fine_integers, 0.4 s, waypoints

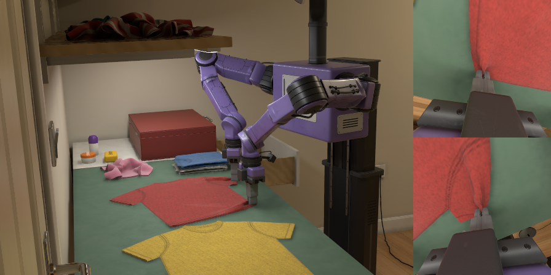R 275 -208 797, 0 0 -100, -56 -83 0, 3. L 354 49 797, 0 0 -100, -4 -100 0, 3. Base. Camera 1212 1486 1398, -43 -88 -22, -90 44 -4
27518,-20764,79676,-30012,9256,-60,322,35425,4864,79705,31395,-562,40,302,0,0,0

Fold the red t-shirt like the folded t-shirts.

27384,-20958,79544,-30011,9256,-65,2296,35414,5518,79560,31397,-542,30,2276,1,0,0
